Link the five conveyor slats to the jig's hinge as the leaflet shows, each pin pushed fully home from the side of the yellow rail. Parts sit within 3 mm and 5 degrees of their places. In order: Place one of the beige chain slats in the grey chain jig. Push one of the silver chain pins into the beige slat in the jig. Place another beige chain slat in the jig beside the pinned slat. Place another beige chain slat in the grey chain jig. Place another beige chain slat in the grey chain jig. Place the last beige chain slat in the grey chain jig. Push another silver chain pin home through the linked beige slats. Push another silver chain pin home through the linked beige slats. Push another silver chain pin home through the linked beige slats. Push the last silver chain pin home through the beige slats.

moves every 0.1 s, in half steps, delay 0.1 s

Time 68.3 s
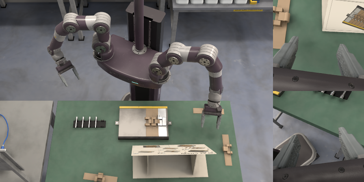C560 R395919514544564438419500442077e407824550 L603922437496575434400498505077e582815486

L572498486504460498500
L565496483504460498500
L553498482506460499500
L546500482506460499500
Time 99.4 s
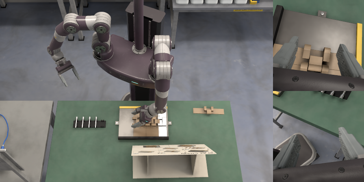C560 R395919513545564438419500442077e408825550 L488930455433574500500500600077e527818474

L500398500
L500400500
L500410500
L500436500
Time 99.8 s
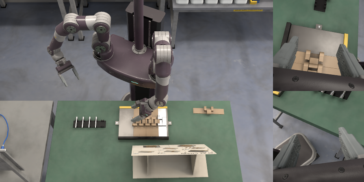C560 R395919514545564438419500442077e408825550 L488909455433575499500501600077e528802487

L500460500
L500480500
hold
hold
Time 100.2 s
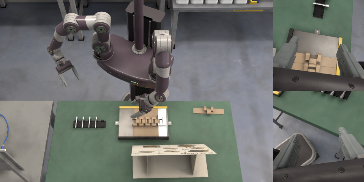C560 R395919514545564438419500442077e408825550 L488901455433574500500500600077e528799490

hold
hold
hold
B495496500
B485489500
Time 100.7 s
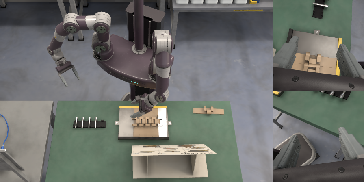C560 R395919514545564438419500442077e407825551 L488901455433574500501500600077e527799491

B475482500
B466475500
B458469500
B452466500
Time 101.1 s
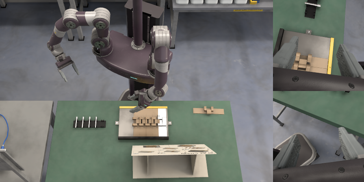C560 R392919528544564438419500442077e404825568 L485901470433574500501500600077e524799508

B449463500
B448462500
B450463500
B454466500
